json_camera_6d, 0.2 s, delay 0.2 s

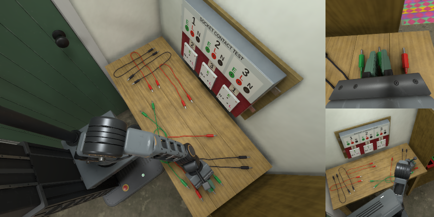R 196 328 673, 59 78 20, -76 62 -19, 12. Base. Camera 1541, -7 -36 -93
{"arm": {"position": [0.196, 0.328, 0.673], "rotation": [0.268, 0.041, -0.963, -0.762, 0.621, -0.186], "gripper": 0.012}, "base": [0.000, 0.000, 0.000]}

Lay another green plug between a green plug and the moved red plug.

{"arm": {"position": [0.196, 0.328, 0.673], "rotation": [0.269, 0.040, -0.962, -0.761, 0.621, -0.187], "gripper": 0.027}, "base": [0.000, 0.000, 0.000]}
